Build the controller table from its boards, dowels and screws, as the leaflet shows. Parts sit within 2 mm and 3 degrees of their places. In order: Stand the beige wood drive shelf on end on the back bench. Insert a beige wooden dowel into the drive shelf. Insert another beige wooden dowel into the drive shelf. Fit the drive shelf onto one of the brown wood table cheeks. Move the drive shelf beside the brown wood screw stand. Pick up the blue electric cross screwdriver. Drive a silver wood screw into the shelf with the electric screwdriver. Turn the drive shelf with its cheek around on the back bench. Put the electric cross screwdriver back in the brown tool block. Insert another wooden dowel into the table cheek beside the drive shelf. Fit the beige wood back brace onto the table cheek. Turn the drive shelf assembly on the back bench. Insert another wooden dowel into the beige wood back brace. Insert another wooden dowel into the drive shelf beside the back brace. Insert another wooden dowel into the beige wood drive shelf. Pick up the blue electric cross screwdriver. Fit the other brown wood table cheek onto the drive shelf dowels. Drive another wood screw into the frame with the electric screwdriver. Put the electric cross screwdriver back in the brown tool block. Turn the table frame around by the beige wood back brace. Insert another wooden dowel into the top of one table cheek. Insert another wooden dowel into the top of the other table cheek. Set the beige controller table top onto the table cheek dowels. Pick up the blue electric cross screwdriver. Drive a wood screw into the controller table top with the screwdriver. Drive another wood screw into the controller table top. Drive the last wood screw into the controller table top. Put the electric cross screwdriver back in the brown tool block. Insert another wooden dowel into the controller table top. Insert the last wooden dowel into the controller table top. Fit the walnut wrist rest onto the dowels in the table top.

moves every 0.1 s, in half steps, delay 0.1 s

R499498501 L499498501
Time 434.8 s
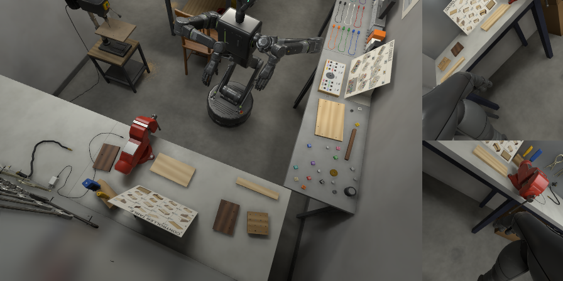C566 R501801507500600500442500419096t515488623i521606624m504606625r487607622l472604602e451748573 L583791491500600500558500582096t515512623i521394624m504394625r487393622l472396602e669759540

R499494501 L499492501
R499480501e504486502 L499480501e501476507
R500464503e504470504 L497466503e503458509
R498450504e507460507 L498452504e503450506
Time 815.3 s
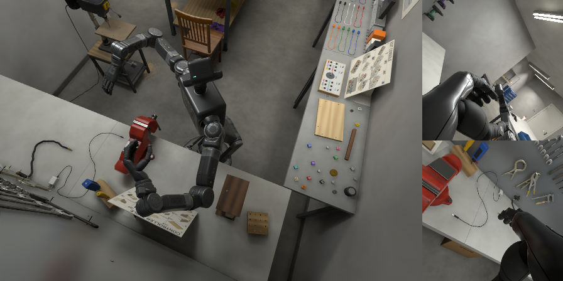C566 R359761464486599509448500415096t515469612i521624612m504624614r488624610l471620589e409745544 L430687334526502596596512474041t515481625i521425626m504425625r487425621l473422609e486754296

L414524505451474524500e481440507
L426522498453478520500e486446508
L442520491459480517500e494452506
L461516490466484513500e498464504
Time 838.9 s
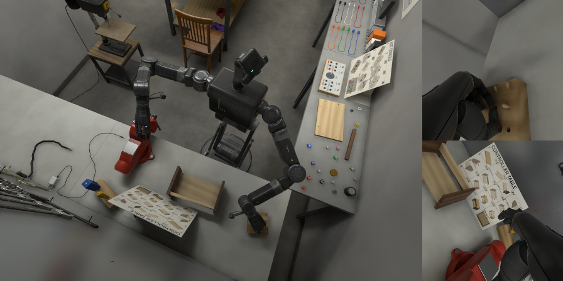C566 R411762393483599499505500400096t515469612i521624612m504624614r488624610l471620589e408746487 L563837268527596502461509592000t517464606i519444608m506457574r490460566l478461560e608776329

Lt500502499i500501499
Lt501499498i501502498m500500499r500500498l501500498
Lt501496497i501504497m500500497r500500497l501500497
hold
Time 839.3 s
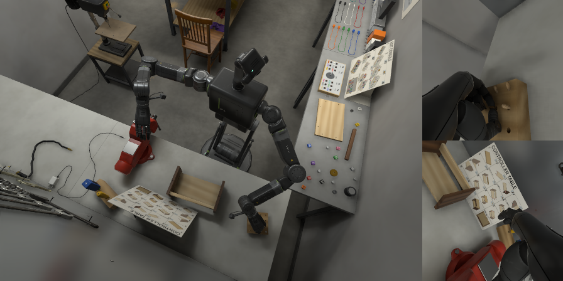C566 R411761393483599499505500400096t515469612i521624612m504624614r488624610l471620589e408746487 L563837268527596502461509592000t517464606i519446607m506457574r490460566l479461559e608776329

L501496501t501495498i501505498m500500497r500500497l501500497
L501484501m500500497r500500497
L500472500m500500497r500500497l500500498
L497464503500504500500t500494498i500505498m500500497r500500497l500500498
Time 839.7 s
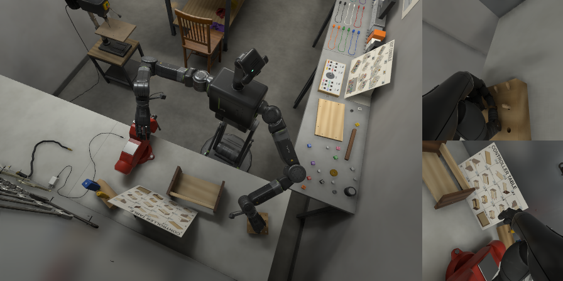C566 R411762393483599499505500400096t515469612i521624612m504624614r488624610l471620589e408746487 L563836268527596502461509592000t518463605i520447607m506457570r490460562l479461556e608776329

L488460508500508500500m500500497l500500498
L473450518501516501500t501494498m500500497r500499497l500499498
L454442527501524501500e502476493
L431442538503532503500m500499497l500499498
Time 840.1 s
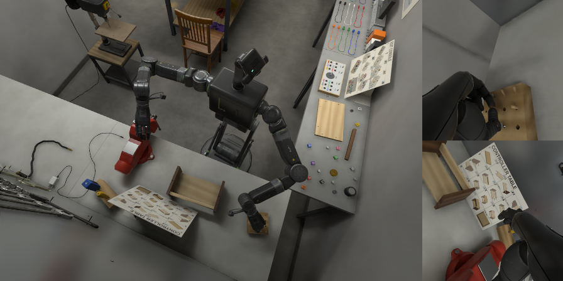C566 R411761393483599499505500400096t515469612i521624612m504624614r488624610l471620589e408746487 L560828269527596501467509594000t517463606i519447608m506456566r491460559l479460553e609773329

L414444543503536503500r499499499
L404450547501536501500
L404456547501534501500
L400462548501534501500i501506497r500499499l500499500e451492483
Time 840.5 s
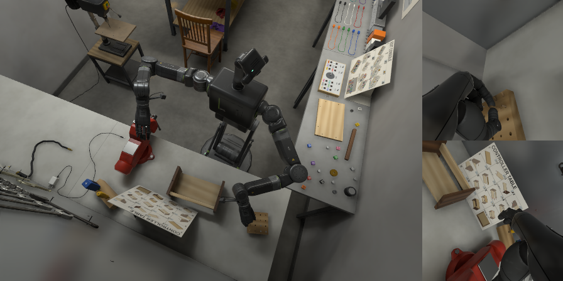C566 R411761393483599499505500400096t515469612i521624612m504624614r488624610l471620589e408746487 L544817277525597496490507599000t518463606i519447608m506456563r490459557l479459551e606770326

L401464550501532501500e447490484
L401466550501532501500e441496487
L401470550501532504500e438496490
L398474550500532503500e434496491
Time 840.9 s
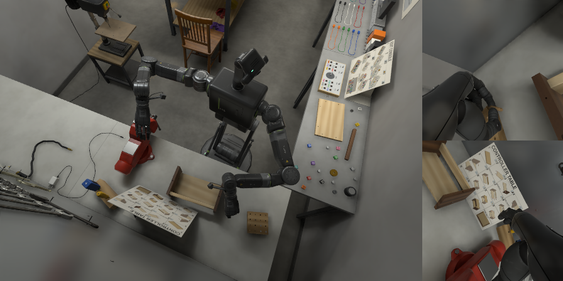C566 R411761393483599499505500400096t515469612i521624612m504624614r488624610l471620589e408746487 L522809287523597490514507599000t518463606i519447608m506456563r490458556l478459551e594769323

L400472548500532503500e428496494
L400474551501530501500e428494497
L402476551500530503500e428492500
L402476551499530501500e426490504
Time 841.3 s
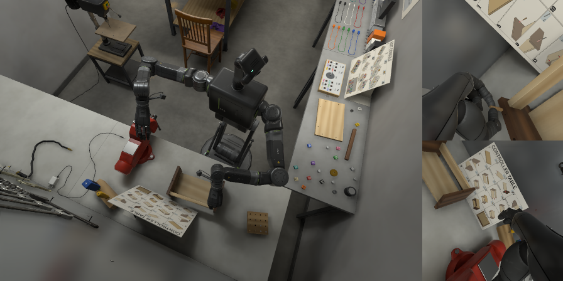C566 R411762393483599499505500400096t515469612i521624612m504624614r488624610l471620589e408746487 L500804297519597486536506593000t518463606i519447608m506456563r490458556l478459551e579768322

L401480553499532501500e425492508
L400480554499532501500e425490511
L404484553499532501500e426492515
L402484554497532503500e427492519
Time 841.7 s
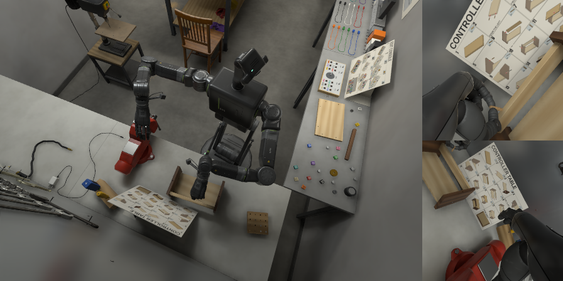C566 R411762393483599499505500400096t515469612i521624612m504624614r488624610l471620589e408746487 L479800307515597481556507583000t518463606i519447608m506456563r490458556l478459551e563765323

L402490554497532503500e429492524
L401500555499536501500e427496528
L405508554497536500500e433500531
L415524550497536500500e443506530
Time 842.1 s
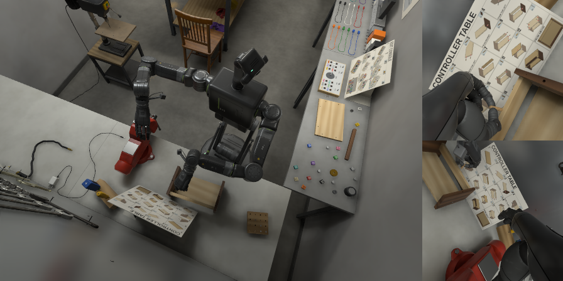C566 R411762393483599499505500400096t515469612i521624612m504624614r488624610l471620589e408746487 L457798318510597477574508567000t518463606i519447608m506456563r490458556l478459551e548764328

L430536542496534501500
L455540529497524500500
L478534515499514501500
L494522506
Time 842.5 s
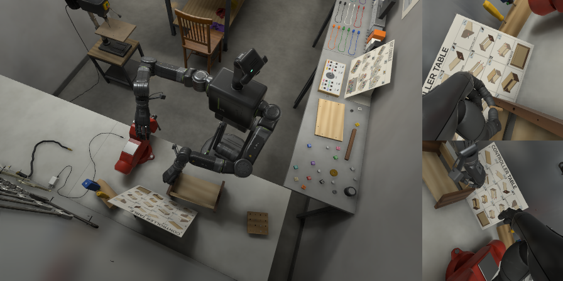C566 R411762393483599499505500400096t515469612i521624612m504624614r488624610l471620589e407746486 L441805327505596473587508548000t518463606i519447608m506456563r490458556l478459551e538766333

hold
hold
hold
hold
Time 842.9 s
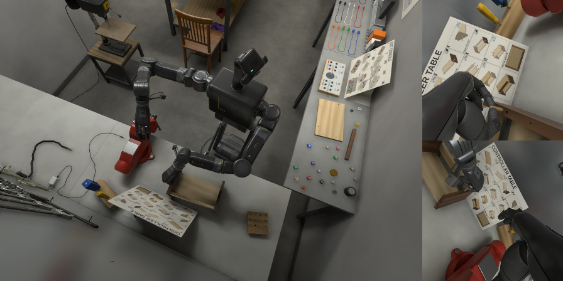C566 R411762393483599499505500400096t515469612i521624612m504624614r488624610l471620589e407746486 L440808327504596473588509546000t518463606i519447608m506456563r490458556l478459551e538768334

hold
L504498499
hold
L504496499
hold
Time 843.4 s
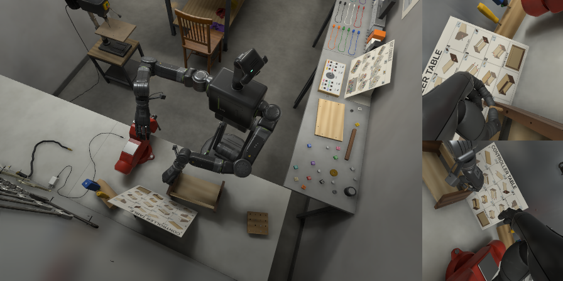C566 R411762393483599499505500400096t515469612i521624612m504624614r488624610l471620589e407746486 L440808327504596473588509546000t518463606i519447608m506456563r490458556l478459551e538768334

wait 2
L507506504501500501500
L507512507504500502500
L507514504504500502500
L504510499t500495498m500499500r500499499
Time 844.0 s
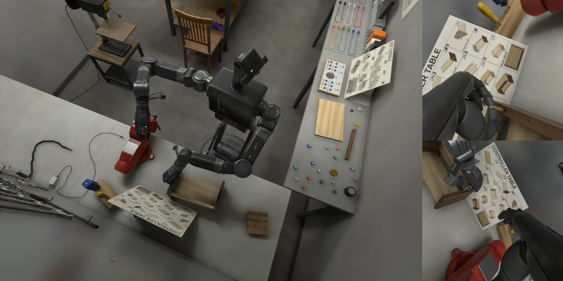C566 R411762393483599499505500400096t515469612i521624612m504624614r488624610l471620589e407746486 L441809328503597474588509546000t518463606i519447608m506456563r490458556l478459551e539769333

L503508497i501505497
L503508500
hold
hold
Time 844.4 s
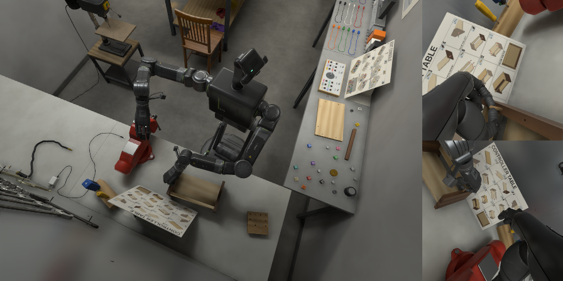C566 R411762393483599499505500400096t515469612i521624612m504624614r488624610l471620589e407746486 L441812328503597475588509546000t517463606i519447608m506455563r490457556l478458551e539770334

hold
L503502500
L503504500t501497499i501504498
Lt500499499i500501499
Lt500501500i500499500
Lt500501500i500499500
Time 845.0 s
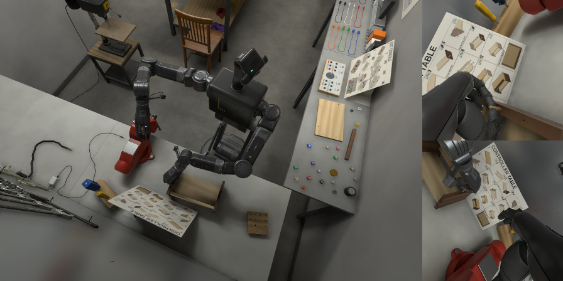C566 R411762393483599499505500400096t515469612i521624612m504624614r488624610l471620589e407746486 L441812328503597475588509546000t517463606i519447607m506455563r490457556l478458551e539770334

Lt500502500i500498500
Lt500503500i499498500
Lt500505501i499496500
Lt500503500i499495500m500501503r500501502l500501501
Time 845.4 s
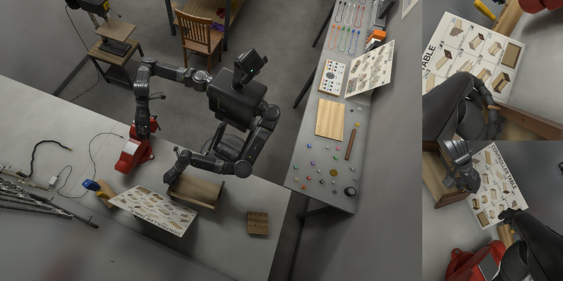C566 R411762393483599499505500400096t515469612i521624612m504624614r488624610l471620589e407746486 L441813328503597475588509546001t517465606i519444608m506455563r490457556l478458551e539771334

Lt501500500m500501506r500504503l500501504
Lm500500506r500501505l500501503
L503494500i500499500m500500506r500501504l501501505
L501484501m500501505r500499505l500500503
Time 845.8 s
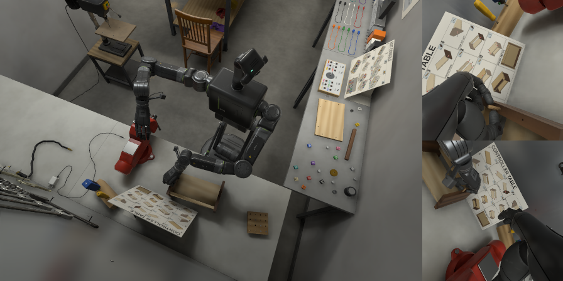C566 R411762393483599499505500400096t515469612i521624612m504624614r488624610l471620589e407746486 L441813328503597475588509546005t517467606i518439608m506456568r490460559l478460554e539771334

L501472504497500500500m500501504l500500503
L501468504496500498500r500500503
L501470504494500497500
L501482504r500500502l501500501
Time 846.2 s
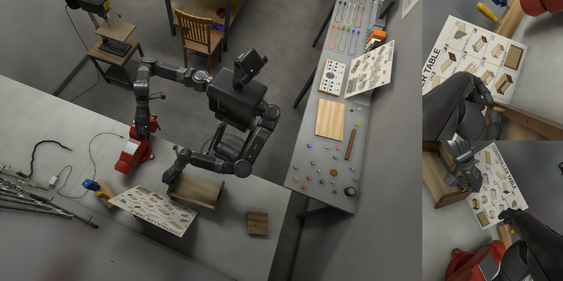C566 R411762393483599499505500400096t515469612i521624612m504624614r488624610l471620589e407746486 L441808328504596474588509546004t518467606i518439608m506457573r490459564l478460558e538769334

Lr500501501
Lm500500501
Ll500501501
hold
L504502499
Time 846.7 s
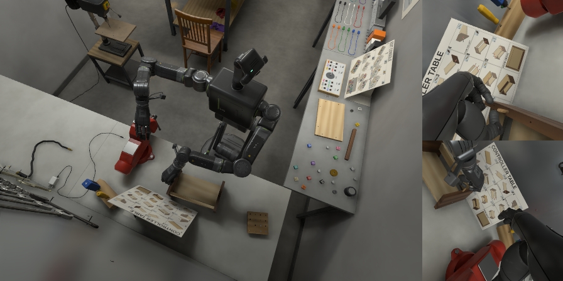C566 R411762393483599499505500400096t515469612i521624612m504624614r488624610l471620589e407746486 L441806328505596472588509546004t518467606i518439608m507457574r490460566l479461559e537767334

L504514499501500501500
L503522500
L503522500
L501516501
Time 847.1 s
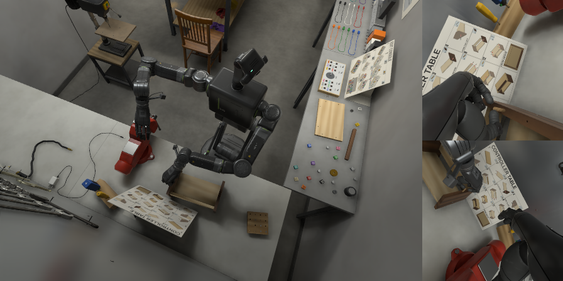C566 R411762393483599499505500400096t515469612i521624612m504624614r488624610l471620589e407746486 L441810328504596473588509546004t518467606i518439608m507457574r490460566l478461560e538769334

hold
hold
hold
Lt500496500i501505500
hold
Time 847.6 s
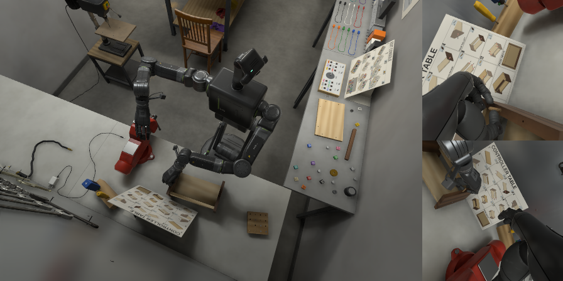C566 R411762393483599499505500400096t515469612i521624612m504624614r488624610l471620589e407746486 L441811328504596473588509546004t518467606i518439608m507457574r490460566l478461560e538770334

Li500505500
Lt500502500i500505500
Lt500503500i500505500
Lt500500499i500502499
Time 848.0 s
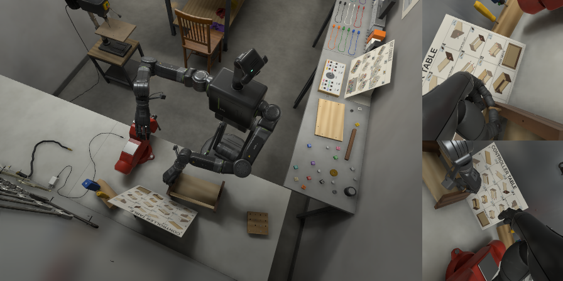C566 R411762393483599499505500400096t515469612i521624612m504624614r488624610l471620589e407746486 L441811328504596473588509546000t518465606i519446608m507457574r490460566l478461560e538770334

Lt501488494i502510493m500500498r500499498l501500498
Lt502479487i504517486m500500497r500500497l501500497
Lt503480487i504517486m500500497r500500497
Lt502482490i502516489m500500497r500500497l501500497
Lt502487493i502512492m500500497r500500497
